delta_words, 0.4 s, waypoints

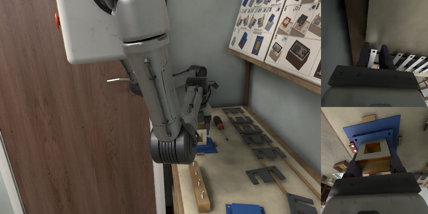R 118 415 845, 0 100 0, 100 0 2, 60. L 172 448 1223, 0 100 0, 3 0 -100, 26. Base. Camera 489, -2 34 94, 100 5 0

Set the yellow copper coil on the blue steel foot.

R right 1 down 9 close 5 L right 0 tipaway 0 close 1 B500500500
